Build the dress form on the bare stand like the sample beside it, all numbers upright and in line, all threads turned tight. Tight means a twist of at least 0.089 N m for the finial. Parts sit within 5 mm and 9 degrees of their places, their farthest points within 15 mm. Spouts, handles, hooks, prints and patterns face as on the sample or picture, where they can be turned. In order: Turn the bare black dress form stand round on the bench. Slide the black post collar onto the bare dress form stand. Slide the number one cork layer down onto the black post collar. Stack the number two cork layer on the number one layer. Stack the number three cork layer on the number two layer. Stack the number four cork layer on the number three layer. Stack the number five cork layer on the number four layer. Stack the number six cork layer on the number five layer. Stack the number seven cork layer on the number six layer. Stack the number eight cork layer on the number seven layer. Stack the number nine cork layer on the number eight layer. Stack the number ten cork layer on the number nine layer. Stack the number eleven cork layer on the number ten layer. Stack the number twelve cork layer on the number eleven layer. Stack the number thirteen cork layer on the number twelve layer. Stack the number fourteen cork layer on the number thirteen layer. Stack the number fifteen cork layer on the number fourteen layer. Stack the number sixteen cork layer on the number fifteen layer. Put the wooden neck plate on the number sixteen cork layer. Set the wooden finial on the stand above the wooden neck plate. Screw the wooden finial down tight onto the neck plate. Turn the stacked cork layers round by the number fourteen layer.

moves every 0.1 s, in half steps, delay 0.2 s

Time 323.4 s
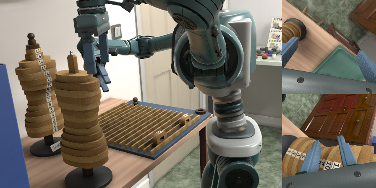C518 R466588543538562431531421447033e496571634 L471550464499600500484500401110e524512413

R535542508531480511500
R537544512533480511500
R541550521533478511500
R546554530533478511500e498486502
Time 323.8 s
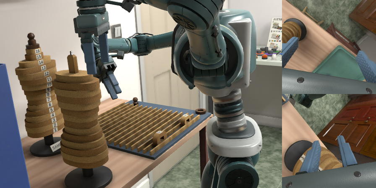C518 R473597544539579453546439436033e494568632 L471550464499600500484500401110e524512413

R553558539531480511500e504488511
R557560548531480511500
R558564554533480511500
R558564554533480511500
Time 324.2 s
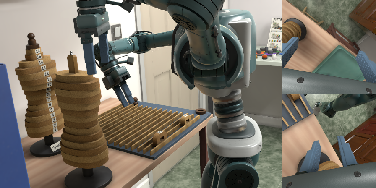C518 R485611554536591481562461432033e494566633 L471550464499600500484500401110e524512413

R558566554533480511500
R556566553533480511500
R549566548531480511500
R540564543529482511500
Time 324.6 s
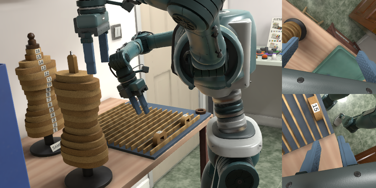C518 R497625565529596508574483435033e496568635 L471550464499600500484500401110e524512413

R529558533525484508500
R518548525519488507500
R510534514513492506500
R505522509508496503500
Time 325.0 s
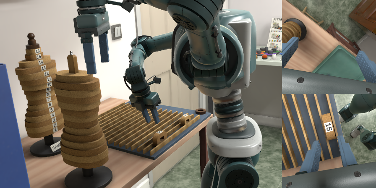C518 R502636571522595524581497441033e495572632 L471550464499600500484500401110e524512413

R501510504504498501500
hold
hold
R502504498
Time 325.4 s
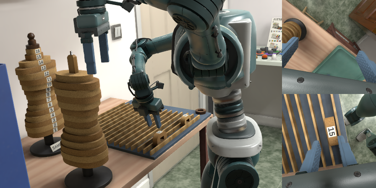C518 R502639572520594528582500443033e495573631 L471550464499600500484500401110e524512413

R506512499
R512524502
R514532504500502500500
R514536504
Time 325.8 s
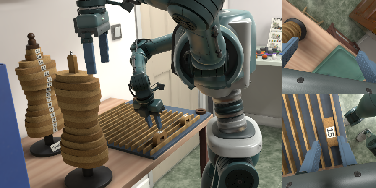C518 R504642573520594528582500443033e495575631 L471550464499600500484500401110e524512413

R509536506e504510501
R507528505e504508501
R503518505e504506501
R502510502
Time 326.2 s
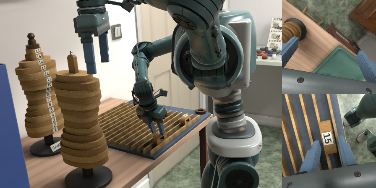C518 R505648574520594528581500442033e496578631 L471550464499600500484500401110e524512413

hold
R500500500
hold
R500498500500500500467
hold
R500500500
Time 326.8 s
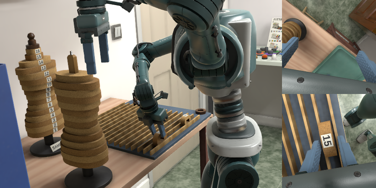C518 R506649574520594528581500442033e497578631 L471550464499600500484500401110e524512413

hold
hold
hold
hold
hold
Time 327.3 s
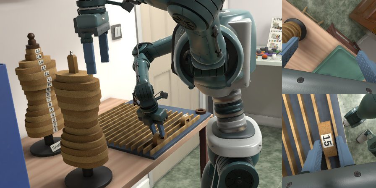C518 R506649574520594528581500442022e497578631 L471550464499600500484500401110e524512413

R500498500
R500490500498500500500
R500480498496502499500
R499462496492506499500
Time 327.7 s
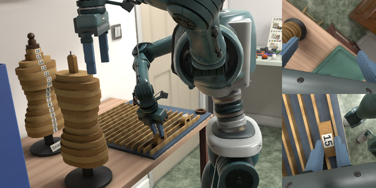C518 R506649574520594527581500442021e497578632 L471550464499600500484500401110e524512413

R497444491488510498500
R495430483482514497500
R490424474477518494500
R486426463473522494500
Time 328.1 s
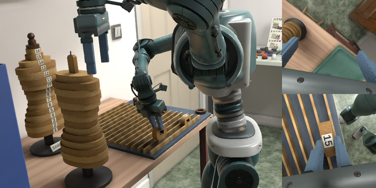C518 R505636571523596516577492436021e498573636 L471550464499600500484500401110e524512413

R479434454471524493500
R476440448470524495500
R473444443468526495500
R473444443468526495500
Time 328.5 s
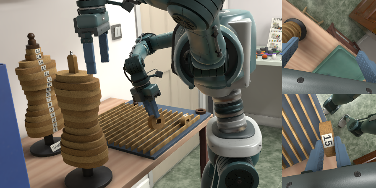C518 R501622562528596491564474428021e500569640 L471550464499600500484500401110e524512413

R473444443468526495500e503492507
R470438447468524495500
R467430450466524495500
R464422456466524495500
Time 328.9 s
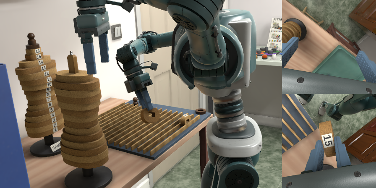C518 R495609550528589465550455426021e501568641 L471550464499600500484500401110e524512413

R464418460466524495500
R461410463466522497500
R459406467466522497500
R459404467464522496500
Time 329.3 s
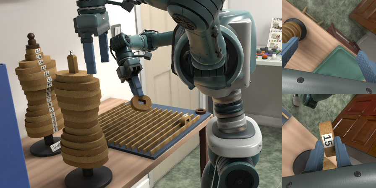C518 R489594543525578443537438431021e502567643 L471550464499600500484500401110e524512413

R458404469464522496500
R456402469466522497500e498488502
R456400469466522497500
R456400469466522497500
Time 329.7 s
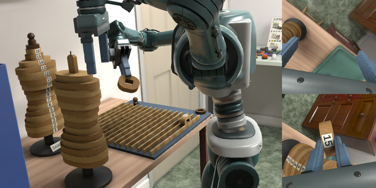C518 R479571535515559420524420445021e502566643 L471550464499600500484500401110e524513413

R454404470464522496500
R445410475466522497500
R434418479466522495500
R420430481466522495500
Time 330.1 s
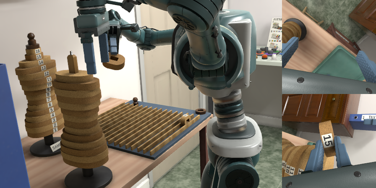C518 R471553530505540408515409461021e500565641 L471550464499600500484500401110e524513413

R411442486464522494500
R410464492467522493500e487522478
R416482495469522493500
R434498496475518494500
